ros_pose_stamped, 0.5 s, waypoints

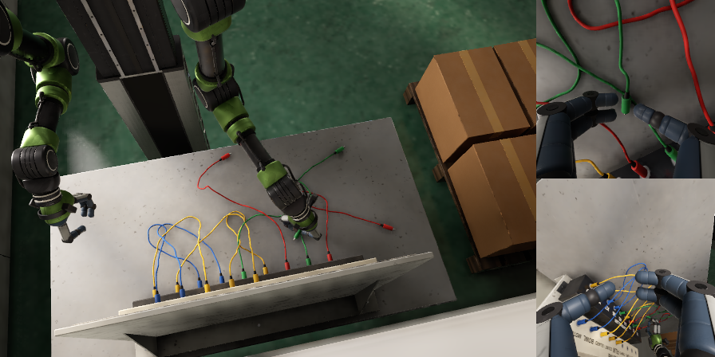R 321 -200 1064, 9 24 -97, -94 34 -1, 24, tips 0 -21 129, 12 20 131, -12 20 130. L 404 381 878, 1 -2 -100, 71 70 0, 19, tips 0 18 128, 12 -17 130, -12 -18 130. Base. Camera 724 216 2153, -37 7 -93, 19 98 0
right_pose: {position: {x: 0.3207, y: -0.2000, z: 1.0635}, orientation: {x: -0.570, y: 0.812, z: 0.071, w: 0.107}}
right_gripper: {position: 0.0239}
right_thumb: {thumb_x: 0.0000, thumb_y: -0.0212, thumb_z: 0.1295}
right_index: {index_x: 0.0115, index_y: 0.0199, index_z: 0.1308}
right_middle: {middle_x: -0.0115, middle_y: 0.0195, middle_z: 0.1303}
left_pose: {position: {x: 0.4038, y: 0.3812, z: 0.8778}, orientation: {x: 0.385, y: 0.923, z: -0.005, w: 0.010}}
left_gripper: {position: 0.0189}
left_thumb: {thumb_x: 0.0000, thumb_y: 0.0184, thumb_z: 0.1277}
left_index: {index_x: 0.0115, index_y: -0.0173, index_z: 0.1298}
left_middle: {middle_x: -0.0115, middle_y: -0.0180, middle_z: 0.1296}
base: {forward: 0.0000, left: 0.0000, turn_left: 0.000}

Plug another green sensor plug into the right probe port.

right_pose: {position: {x: 0.3206, y: -0.2000, z: 1.0635}, orientation: {x: -0.570, y: 0.811, z: 0.071, w: 0.108}}
right_gripper: {position: 0.0242}
right_thumb: {thumb_x: 0.0000, thumb_y: -0.0221, thumb_z: 0.1293}
right_index: {index_x: 0.0115, index_y: 0.0198, index_z: 0.1310}
right_middle: {middle_x: -0.0115, middle_y: 0.0198, middle_z: 0.1304}
left_pose: {position: {x: 0.4033, y: 0.3817, z: 0.8554}, orientation: {x: 0.389, y: 0.921, z: 0.000, w: -0.005}}
left_gripper: {position: 0.0241}
left_thumb: {thumb_x: 0.0000, thumb_y: 0.0214, thumb_z: 0.1298}
left_index: {index_x: 0.0115, index_y: -0.0198, index_z: 0.1310}
left_middle: {middle_x: -0.0115, middle_y: -0.0198, middle_z: 0.1308}
